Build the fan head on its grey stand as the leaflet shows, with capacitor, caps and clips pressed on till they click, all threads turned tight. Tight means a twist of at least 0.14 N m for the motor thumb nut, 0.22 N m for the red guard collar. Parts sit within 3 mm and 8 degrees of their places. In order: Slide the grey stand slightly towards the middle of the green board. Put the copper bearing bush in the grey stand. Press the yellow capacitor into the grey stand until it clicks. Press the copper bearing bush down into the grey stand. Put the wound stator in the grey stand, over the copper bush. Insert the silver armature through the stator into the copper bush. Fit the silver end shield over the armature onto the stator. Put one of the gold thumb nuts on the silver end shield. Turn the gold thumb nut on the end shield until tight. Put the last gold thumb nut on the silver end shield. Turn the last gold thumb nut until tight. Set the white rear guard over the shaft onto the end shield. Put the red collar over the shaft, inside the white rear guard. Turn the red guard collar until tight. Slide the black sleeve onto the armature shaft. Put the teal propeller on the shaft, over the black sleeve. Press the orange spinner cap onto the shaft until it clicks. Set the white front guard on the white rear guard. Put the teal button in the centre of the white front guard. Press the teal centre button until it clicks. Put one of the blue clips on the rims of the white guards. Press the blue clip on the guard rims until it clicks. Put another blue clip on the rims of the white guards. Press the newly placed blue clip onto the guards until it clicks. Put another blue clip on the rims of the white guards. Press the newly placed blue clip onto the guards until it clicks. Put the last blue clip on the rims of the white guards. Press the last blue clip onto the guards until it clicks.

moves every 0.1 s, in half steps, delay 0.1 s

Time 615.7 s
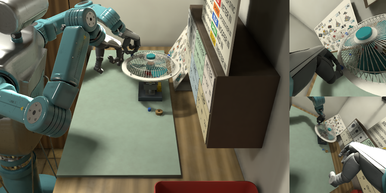C532 R477627498500600500570500571040t515509615i515584617m506544574e443627430 L491671612500600500424500435000t518460607i519448608m507456574e433635657

L500514500t500499498m500500497
L500518500t502490493i503511493
L500522500t503481487i504518487m500500497
L500528500t504476483i505522483m500500497
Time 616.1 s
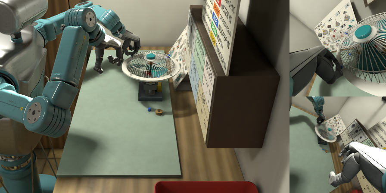C532 R477627498500600501570499571040t515509615i515584617m506544574e443627430 L491672612501600500424501435000t517460605i520449606m507456572e433636657

L498532501m500500497
L498530501m500500497
Lm500500497
Lm500500497
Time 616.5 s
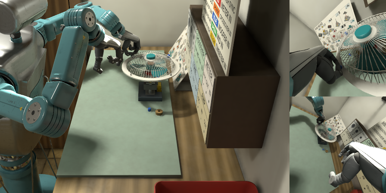C532 R477627498500600501570499571040t515509615i515584617m506544574e443627430 L491672612502600500424502435000t517459605i520450606m507456568e433636657

Lm500500497
Lm500500497
L498522501m500499498
L498512501m500499498
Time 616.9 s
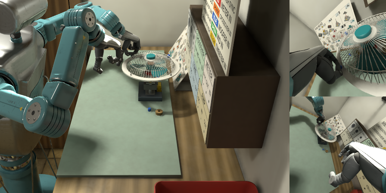C532 R477627498500600501570499571040t515509615i515584617m506544574e443627430 L491672612502600500424502435000t517459605i520450606m507456564e433636657

L500504500
L500496500
L498486501t504476482
L500472500t504478484i504519484e499480498
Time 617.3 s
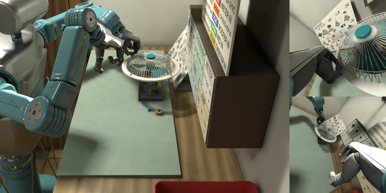C532 R477627498500600500570500571040t515509615i515584617m506544574e443627430 L491671612500600500424500435000t517459606i520450607m507455563e433636657

L501448497t504481487i504517487m500500501e498460496
L504430489501502502500i504516487e504444487
L515438459505510504500t502488492i502509492m500501503e522430464
Re500502500 L528456423509518509500t501501498i500496498m500501504e539422435
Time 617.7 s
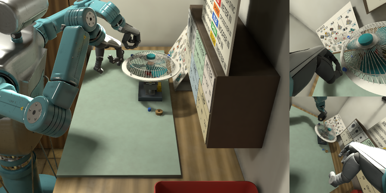C532 R477627498500600500570500571040t515509615i515584617m506544574e443627430 L491660610499600501423500436000t517459606i519450607m507455563e435625653

L535478401513524512500t500511500i498487500m499501506e550426414
L539494395514526511500t500512501i498487501e555450405
L540500394515526508500e556470398
L540502392515526508500m500500502e550482396
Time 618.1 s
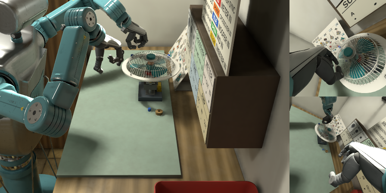C532 R477627498500600500570500571040t515509615i515584617m506544574e443627430 L499655590492599511413499451006t517468606i518438607m506457570e446613633

L539502391515528508500m500500502
L537506392517528507500m500500502
L537520396516526505500m500500502
L533538402515524503500m500500502
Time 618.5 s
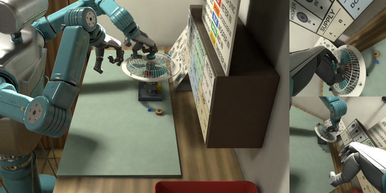C532 R477627498500600500570500571040t515509615i515584617m506544574e443627430 L507656567490596526405498469009t517471606i518435607m506457572e455613609

L526558424511518504500m500500502
L518574448507512501500e512532449
L511584474504508500500
L505584488
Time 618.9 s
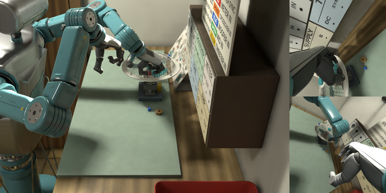C532 R477627498500600500570500571040t515509615i515584617m506544574e443627430 L512669553491594534402498480009t517471606i518435607m506457574e458620596

L502584495
L500584500
L498582501
L499576503
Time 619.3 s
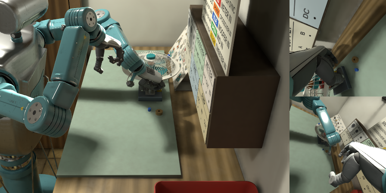C532 R477627498500600500570500571040t515509615i515584617m506544574e443627430 L512687552491593535402498481009t517471606i518435607m506457574e460630596

L500556500
L500536500
L500518500
hold
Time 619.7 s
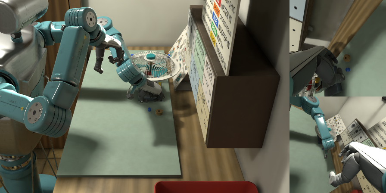C532 R477627498500600500570500571040t515509615i515584617m506544574e443627430 L512698552492593535402498481009t517471606i518435607m506457574e461635595

hold
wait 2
L499504503
L498512505499500498500
L498526510
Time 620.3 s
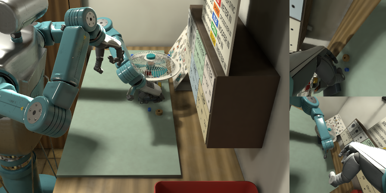C532 R477627498500600500570500571040t515509615i515584617m506544574e443627430 L512699552492593535402498481009t517471606i518435607m506457574e461635596

L497536513498502496500
L497540515
L497540515
L499530512
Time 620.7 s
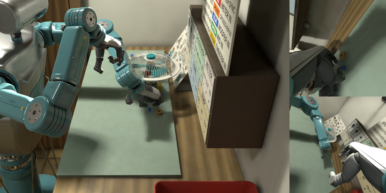C532 R477627498500600500570500571040t515509615i515584617m506544574e443627430 L511706555494594534402500482009t517471606i518435607m506457574e461640599

L498518505
L499508503
hold
hold
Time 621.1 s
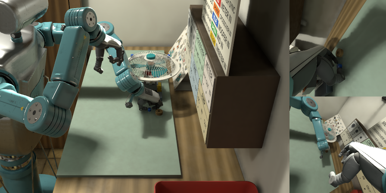C532 R477627498500600500570500571040t515509615i515584617m506544574e443627430 L511710556494594534402500482009t517471606i518435607m506457574e461641600

Lt500497500i500502500
Lt500495500i500505500
hold
Li500505500
Li500505500
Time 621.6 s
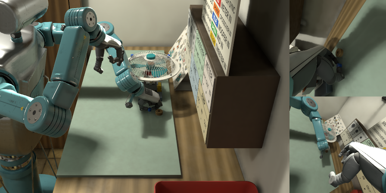C532 R477627498500600500570500571040t515509615i515584617m506544574e443627430 L511710557494594534402500482003t517466606i518439608m506457574e461641600

Lt500502499i500501499
Lt501500498i501502498m500499498
Lt501498498m500500497
Lt501496499i501503499m500500497
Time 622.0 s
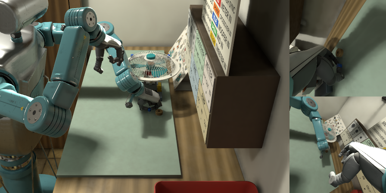C532 R477627498500600500570500571040t515509615i515584617m506544574e443627430 L511710556494594534402500482004t518467605i519441607m506456572e461641600

Li500503499m500500497
Li500504499m500500497
Lt500496499m500500497
Lm500500497
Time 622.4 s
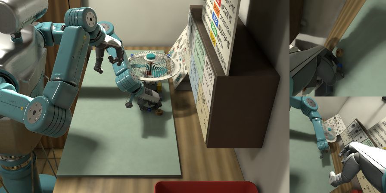C532 R477627498500600500570500571040t515509615i515584617m506544574e443627430 L511710556494594534402500482002t518466606i518442607m506457569e461641600

Li501504499m500500497
Lm500500497
hold
Lm500499498
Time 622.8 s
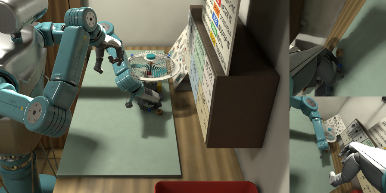C532 R477627498500600500570500571040t515509615i515584617m506544574e443627430 L511710556494594534402500482002t518466606i519442608m506457565e461641600

L500500500
L501492497
L500480491
L499464476
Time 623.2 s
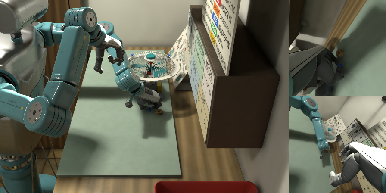C532 R477627498500600500570500571040t515509615i515584617m506544574e443627430 L511708556494594534402500482002t518466606i519442608m506456563e461640599

L499450462e499472471
L498430465e498460474
L498410479e495450487
L500398491e493448499
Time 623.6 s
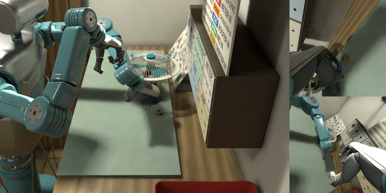C532 R477627498500600500570500571040t515509615i515584617m506544574e443627430 L511693549494594534402500482002t518466606i519442608m506456563e461632595

L497398499500504500500e491448509
L492404511500512500500e489442526
L485412519500520500500e486444543
L477438525500528500500e488466560
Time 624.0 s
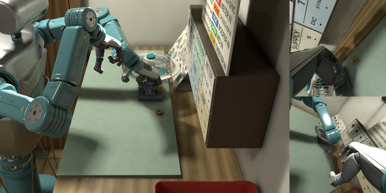C532 R477627498500600501570500571040t515509615i515584617m506544574e443627430 L509673551497594534400501490002t518466606i519442608m506456563e458620600

L472468530500532500500e488480569
L473488531501534502500
L472492530501536502500
L471492531498536501500
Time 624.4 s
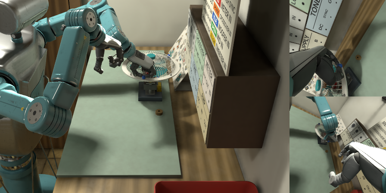C532 R477627498500600501570500571040t515509615i515584617m506544574e443627430 L504668557506594534401500516002t518466606i519442608m506456563e455618615

L471492531498536501500
L471494531501536502500
L472494530501534502500
L473492531500534500500
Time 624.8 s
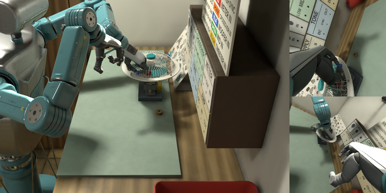C532 R477627498500600501570500571040t515509615i515584617m506544574e443627430 L498666564514594531409500541002t518466606i519442608m506456563e450619630

L473494531500534500500e466504562
L476496528501530502500
L480498522501526502500
L487508514498516501500
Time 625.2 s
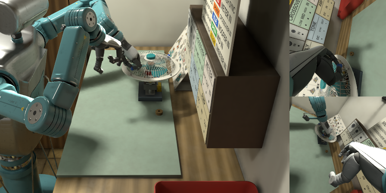C532 R477627498500600501570500571040t515509615i515584617m506544574e443627430 L493665569521594527421500561002t518466606i519442608m506456563e444620642

L495516507498508501500
L499512503
hold
hold
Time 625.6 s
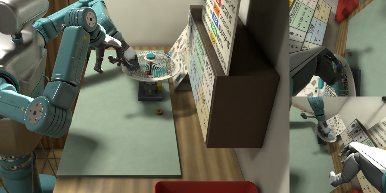C532 R477627498500600500570500571040t515509615i515584617m506544574e443627430 L492667570522594526423500564002t518466606i519442608m506456563e443622644

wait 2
L500504500501500502500
L502510499503500505500
L501514497503500505500
L502514499
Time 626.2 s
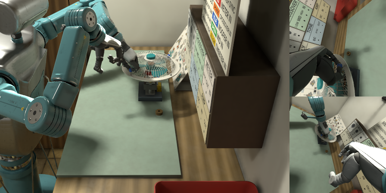C532 R477627498500600500570500571040t515509615i515584617m506544574e443627430 L492669570519594527423497564002t518466606i519442608m506456563e444622643

L500512500
L500512500
L500512500
L500512500
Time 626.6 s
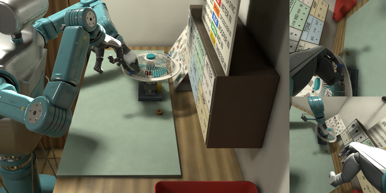C532 R477627498500600500570500571040t515509615i515584617m506544574e443627430 L492672570519594527423497564002t518466606i519442608m506456563e444624643

L500508500
L500504500
hold
hold
Lt500498499i500502499
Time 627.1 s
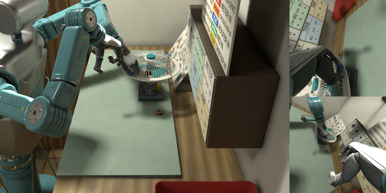C532 R477627498500600500570500571040t515509615i515584617m506544574e443627430 L492673570519594527423497564002t517466606i519442608m506456563e444624643

Lt501500500i500501500
Lt500501500i500499500
Lt500502500i500498500
Lt500503500i500498499
Lt500503501i500497500
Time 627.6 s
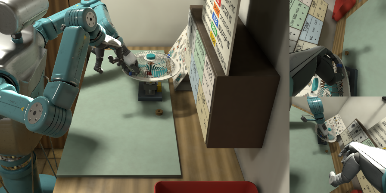C532 R477627498500600500570500571040t515509615i515584617m506544574e443627430 L492673570519594527423497564006t518468606i519440608m506456563e444624643

Lt500504500i500496500m500500501
Lt500501500i499496500m500501505
Lm500501507
Lm500501507
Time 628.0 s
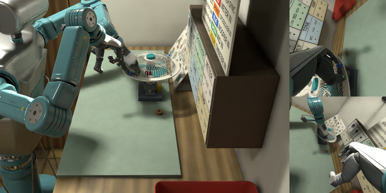C532 R477627498500600500570500571040t515509615i515584617m506544574e443627430 L492673570519594527423497564010t518471607i518436608m506457568e444624643

L500496500496500505500m500500506
L500490500485500510500
L501486502477500516500
L501484502473500518500
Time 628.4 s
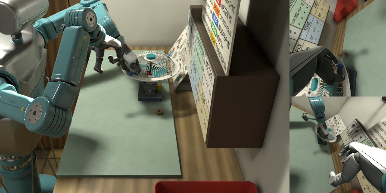C532 R477627498500600500570500571040t515509615i515584617m506544574e443627430 L492671570512598518423498564010t518471607i518435608m506457574e443625645

L500484500475500517500
L500484500475500517500
L500488500480500514500
hold
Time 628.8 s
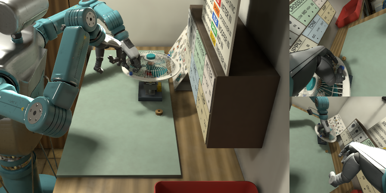C532 R477627498500600500570500571040t515509615i515584617m506544574e443627430 L492668569500600501423499564010t518471607i518435608m506457574e440628649

hold
L500500500
Lt500495500i501505500m500500501
hold
Li500505500
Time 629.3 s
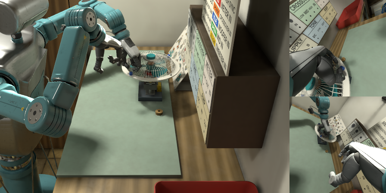C532 R477627498500600500570500571040t515509615i515584617m506544574e443627430 L491668569499600500423499564006t518468607i518438608m506457574e440628649

Li500505500
Lt500499500i500505500
Lt500498500i501505500
Lt500497500i501505500
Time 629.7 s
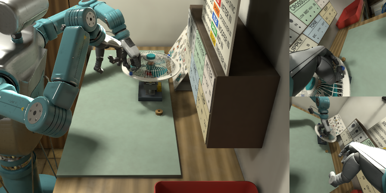C532 R477627498500600500570500571040t515509615i515584617m506544574e443627430 L491668569499600500423499564000t518465607i518444608m506457574e440628649

Li501505500
Lt500497500
Lt500497500
L500504500t500496499
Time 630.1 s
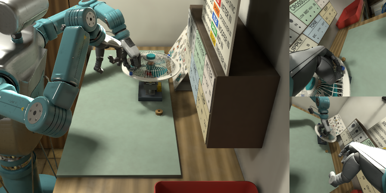C532 R477627498500600500570500571040t515509615i515584617m506544574e443627430 L491668569500600500423499564000t518462607i520449608m506457574e440628649

L500510500t500495499
L500514500t501494496i501507496m500500499
L500516500t500498498i500504497m500500497
L500514500i500503498
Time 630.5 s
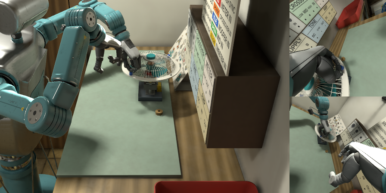C532 R477627498500600500570500571040t515509615i515584617m506544574e443627430 L492670569499600500423499564000t518460606i520449608m506457574e440630649

L500514500m500500497
L500516500m500500497
L498522501t502489494i502510494e497502504
L499528503t503480487i504517487m500500497
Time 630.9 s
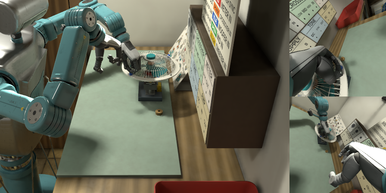C532 R477627498500600500570499571040t515509615i515584617m506544574e443627430 L492671569500600500423501564000t517460605i520450606m506457570e440630650

L499532503t504475482i505521482m500500497
L499534503t505475483i505521483m500500497
Lm500500497
Lm500500497
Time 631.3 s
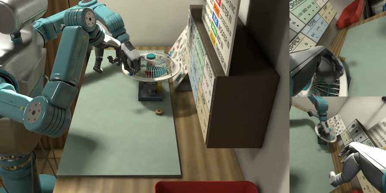C532 R477627498500600500570499571040t515509615i515584617m506544574e443627430 L492672569501600499423502564000t517460605i520450606m506457566e440630650

Lm500499498
Lm500499498
L498528501m500499499
L498520501
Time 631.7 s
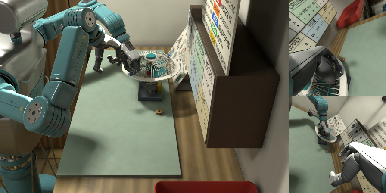C532 R477627498500600500570499571040t515509615i515584617m506544574e443627430 L492672569501600499423501564000t517460605i520450606m507455563e440630650

L498512501
L498502501
L498494501t505476482
L498484501
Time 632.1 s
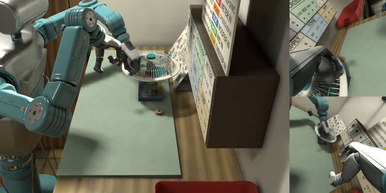C532 R477627498500600500570500571040t515509615i515584617m506544574e443627430 L492671569499600500423499564000t517459606i519450607m507455563e440629649

L500464500i506522481
L500442500t505476481
L511436517496498502500t505479483i505519483
L528446546494496505500t502491492i502507492m500502503
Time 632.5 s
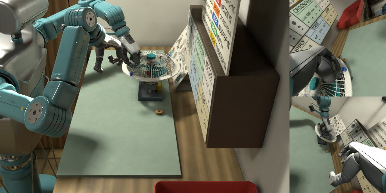C532 R477627498500600501570499571040t515509615i515584617m506544574e443627430 L492661570499600499423500564000t517459606i519450607m507455563e440626649

L543466575491494509500t501505499i499492499m500500506e478500523
L552484588489492510500t500512502i498486501m500501507e477510525
L554496594488492508500t500512504e485516519
L554502594489492510500t500508502m500500502e489520514
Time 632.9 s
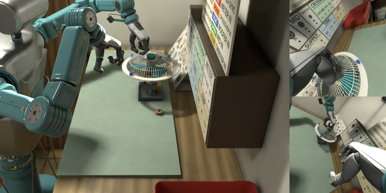C532 R477627498500600500570500571040t515509615i515584617m506544574e443627430 L502656587493599492420499560006t517468607i518438607m507457570e436627653

L554502594488492511500t500503499m500500502e496516506
L554502594487492509500m500500504e504512498
L554502594488492508500
L554506594488492508500
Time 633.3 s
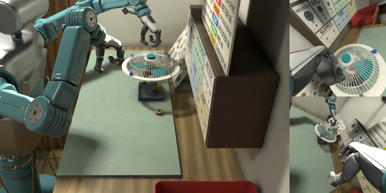C532 R477627498500600500570499571040t515509615i515584617m506544574e443627430 L513656607486597481417499555010t517471606i518435608m507457574e437630653

L552524590488492508500
L549542583490492507500
L539558568492492506500
L525568545
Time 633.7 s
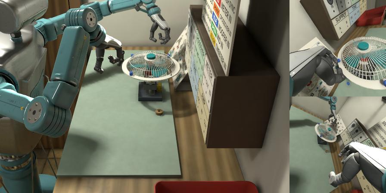C532 R477627498500600500570500571040t515509615i515584617m506544574e443627430 L523664624482594472414498551010t517471606i518435608m507457574e444634646

L515578526498498501500
L508578512
L503580505500498500500
L501578502e494534510
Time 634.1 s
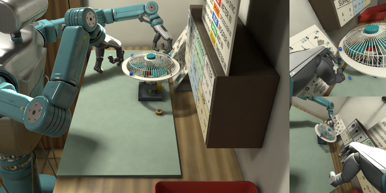C532 R477627498500600500570500571040t515509615i515584617m506544574e443627430 L525680627481594471413498550010t517471606i518435608m507457574e445642645

L501578502e496530506
L500574500
L500562500
L500542500
